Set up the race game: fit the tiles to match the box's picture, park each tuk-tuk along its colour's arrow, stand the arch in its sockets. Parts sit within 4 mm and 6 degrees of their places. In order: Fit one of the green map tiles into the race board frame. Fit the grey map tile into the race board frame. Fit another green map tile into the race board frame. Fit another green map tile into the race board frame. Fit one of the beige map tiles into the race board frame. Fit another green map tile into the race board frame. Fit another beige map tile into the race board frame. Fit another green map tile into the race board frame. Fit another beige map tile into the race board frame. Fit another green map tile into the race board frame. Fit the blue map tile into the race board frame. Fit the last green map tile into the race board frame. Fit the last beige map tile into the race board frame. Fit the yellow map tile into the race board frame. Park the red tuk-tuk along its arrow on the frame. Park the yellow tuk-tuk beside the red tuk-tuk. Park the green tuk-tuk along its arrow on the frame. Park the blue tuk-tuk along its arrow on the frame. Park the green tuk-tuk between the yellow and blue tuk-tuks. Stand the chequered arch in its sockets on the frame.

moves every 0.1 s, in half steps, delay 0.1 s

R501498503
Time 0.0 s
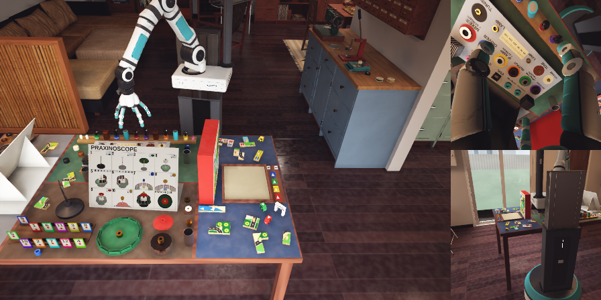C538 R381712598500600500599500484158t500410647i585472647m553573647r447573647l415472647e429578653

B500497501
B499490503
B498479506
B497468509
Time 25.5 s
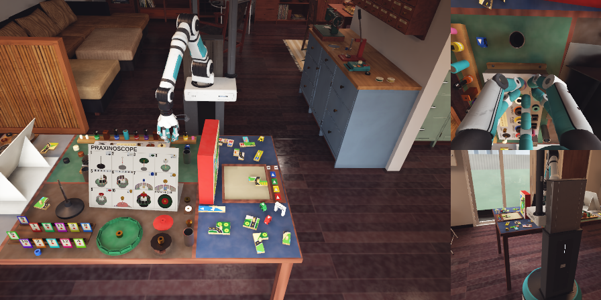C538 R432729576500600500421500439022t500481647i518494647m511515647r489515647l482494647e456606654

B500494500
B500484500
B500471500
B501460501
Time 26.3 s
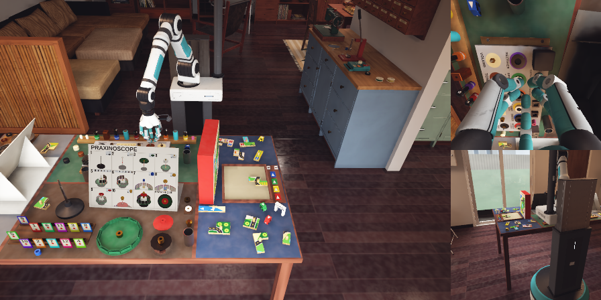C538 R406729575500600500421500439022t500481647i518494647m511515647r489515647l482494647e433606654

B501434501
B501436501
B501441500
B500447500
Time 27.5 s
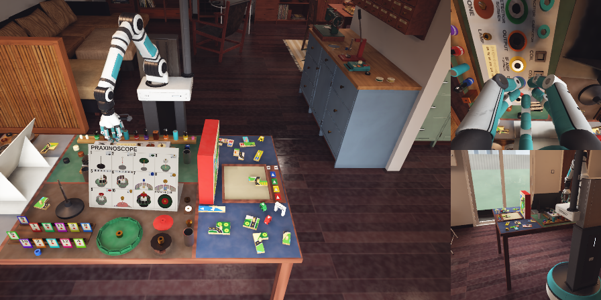C538 R361728575500600500421500439022t500481647i518494647m511515647r489515647l482494647e384606654

hold
R487500512
R472502523500502500500
R446504541500506500500
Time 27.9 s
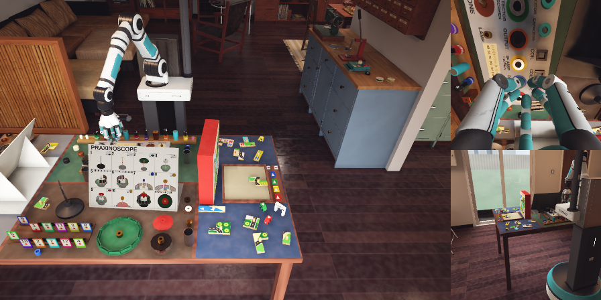C538 R359729576500600500421500439022t500481647i518494647m511515647r489515647l482494647e384606654

R424506554500510500500
R405508562500512500500
R398510564500514500500
R394510560500514500500
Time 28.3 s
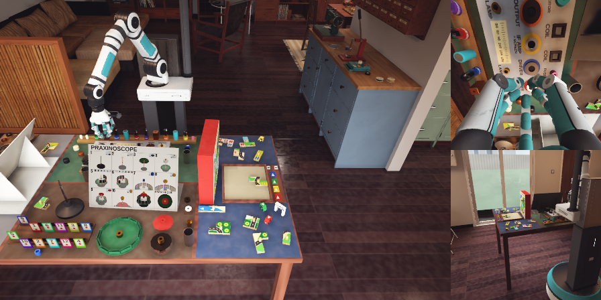C538 R342731587501600500417500445022t500481647i518494647m511515647r489515647l482494647e378604658

R392510557500514500500
R391510555499514502500
R389510550501516503500
R387510544501516503500
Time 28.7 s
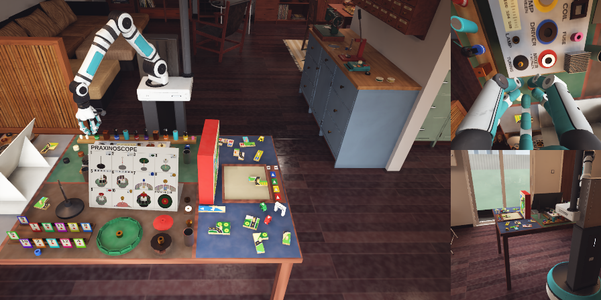C538 R319733599501600499411500454022t500481647i518494647m511515647r489515647l482494647e369606661

R386510540500514500500
R386508535500514500500
R385508533501516503500
R383510526501516503500
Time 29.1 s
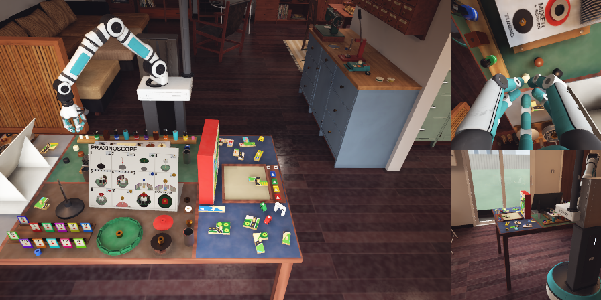C538 R295735607501600500407501464022t500481647i518494647m511515647r489515647l482494647e357611662

R383510521499514502500
R382510517499514502500
R381510514499514502500
R381510508499512502500
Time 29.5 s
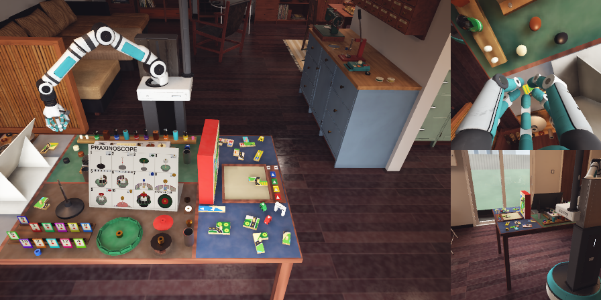C538 R269738612501600500403501475022t500481647i518494647m511515647r489515647l482494647e343621661

R386510506499510502500
R409520502499508502500
R434534500
R466556500501502503500
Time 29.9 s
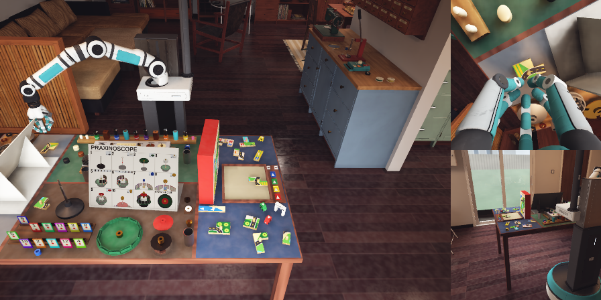C538 R247742613501600500402501481022t500481647i518494647m511515647r489515647l482494647e330639660

R489572500
R503566499499500502500
R504550501
R504530501
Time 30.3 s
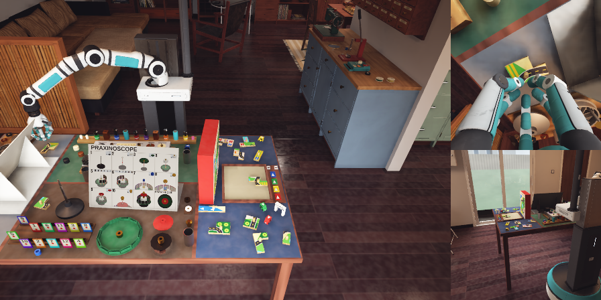C538 R244756613500600500402500482022t500481647i518494647m511515647r489515647l482494647e325650658

R502518501
R502504501
hold
hold
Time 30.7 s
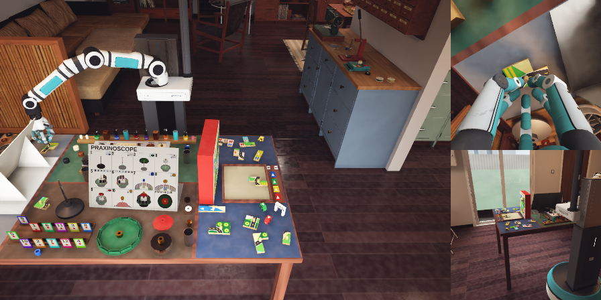C538 R244760613500600500402500482022t500481647i518494647m511515647r489515647l482494647e324653658

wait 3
R504498501
R506498502
hold
R504496501
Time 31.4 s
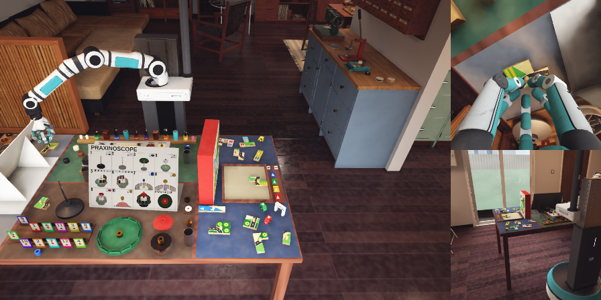C538 R245760613500600500402500482022t500481647i518494647m511515647r489515647l482494647e325652658

hold
hold
R500508500
R501520498
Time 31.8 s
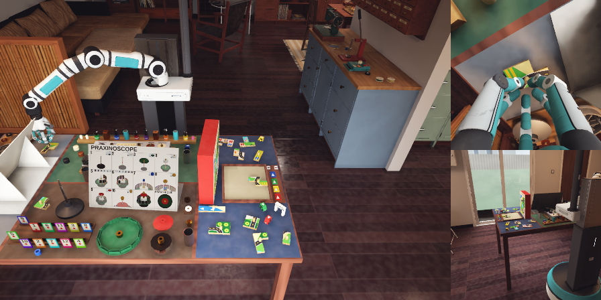C538 R245760613500600500402500482022t500481647i518494647m511515647r489515647l482494647e325652658

R501532498
R500534500t500502500i499501500m499499500r501499500l502500500
R501526503t500505500i495502500m497496500r503496500l505501500
R501516503t500505500
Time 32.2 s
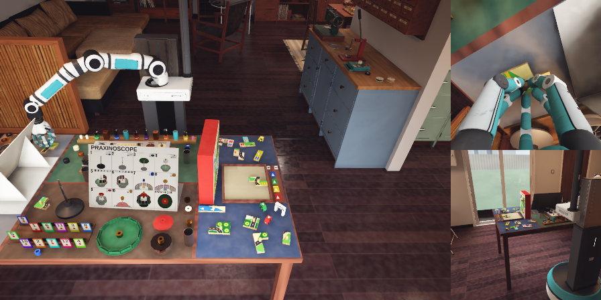C538 R245767612500600500402500482021t500482647i518494647m511515647r489515647l483494647e324656657

R502506501t500505500i495501500m497496500r503496500l505502500
R502502501t500505500i495502500m497496500r503495500l505502500
Rt500506500i495502500m497496500r503496500l505502500
Rt500501499i494502499m496495499r501499499l502501499
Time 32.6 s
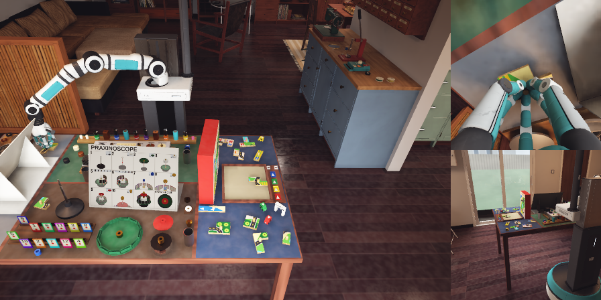C538 R245768612500600500402500482010t500488647i512496647m508511647r492511648l488496648e323658657

Rt500504497i494502496m496495496r504495496l506502496
Rt500509494i488504492m493490492r508489492l513504492
Rt500514492i483505488m490485488r512484488l519506488
Ri482506488m489485488r512484488l519506487
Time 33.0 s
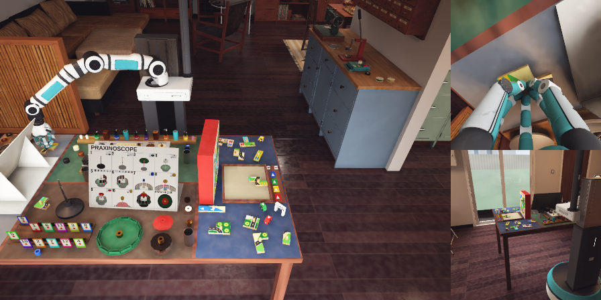C538 R245769612500600500402500482007t500489646i510497647m507509647r493510647l489496647e323658657

R501488503
R501472503l518506488
R501444503r511484488
R504410501
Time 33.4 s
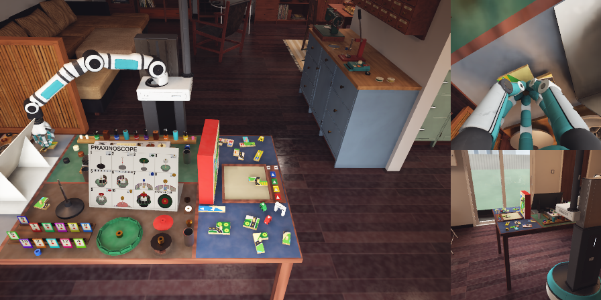C538 R245765612500600500402500482007t500489646i510497647m507509646r493510647l489497646e323657657

R504390501
R502388501
R515402499
R541422499501498498500
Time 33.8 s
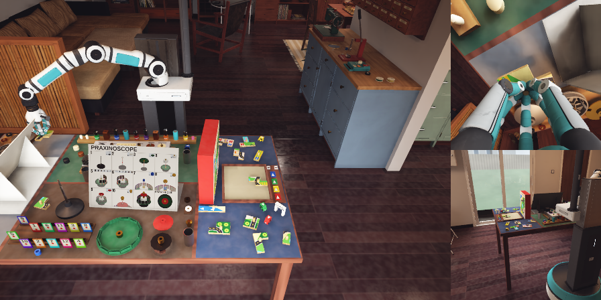C538 R245743612500600500402500482007t500489646i510497647m507509646r493510646l489497647e327645659

R573440494501496498500
R600450491500494500500
R616454487500490500500
R620454484500488500500
